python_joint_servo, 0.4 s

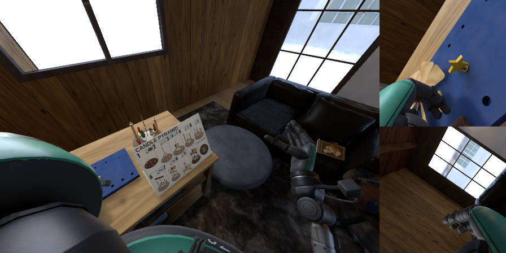R joints -18 8 -4 126 42 -8 56, 468 -139 435, 64 75 16, 75 -65 10, 96, tips 15 -12 123, 21 106 124, 4 106 125, -13 107 122, -28 104 102. L joints -47 10 36 108 -7 -52 43, 79 575 73, -28 15 -95, -48 -88 0, 35, tips 15 -22 124, 24 -71 125, 6 -73 125, -10 -40 66, -21 -39 59. Torso joints 405. Base. Head 22 43. Camera 81 31 735, 67 27 -69, 37 -93 0
right.servo_j([-0.315, 0.132, -0.066, 2.201, 0.739, -0.131, 0.976])
right.gripper.move(0.096)
right.move_thumb(0.015, -0.012, 0.123)
right.move_index(0.021, 0.106, 0.124)
right.move_middle(0.004, 0.106, 0.125)
right.move_ring(-0.013, 0.107, 0.122)
right.move_little(-0.028, 0.104, 0.102)
left.servo_j([-0.821, 0.170, 0.623, 1.878, -0.130, -0.913, 0.757])
left.gripper.move(0.035)
left.move_thumb(0.015, -0.022, 0.124)
left.move_index(0.024, -0.071, 0.125)
left.move_middle(0.006, -0.073, 0.125)
left.move_ring(-0.010, -0.040, 0.066)
left.move_little(-0.021, -0.039, 0.059)
torso.move(0.405)
base.move(0.000, 0.000, 0.000)
head.move(0.384, 0.749)

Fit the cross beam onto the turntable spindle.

right.servo_j([-0.315, 0.129, -0.065, 2.203, 0.737, -0.134, 0.976])
left.servo_j([-0.832, 0.187, 0.610, 1.865, -0.132, -0.902, 0.784])
left.gripper.move(0.036)
left.move_thumb(0.015, -0.021, 0.124)
left.move_index(0.024, -0.072, 0.125)
left.move_middle(0.006, -0.072, 0.125)
left.move_ring(-0.009, -0.040, 0.066)
left.move_little(-0.021, -0.038, 0.059)
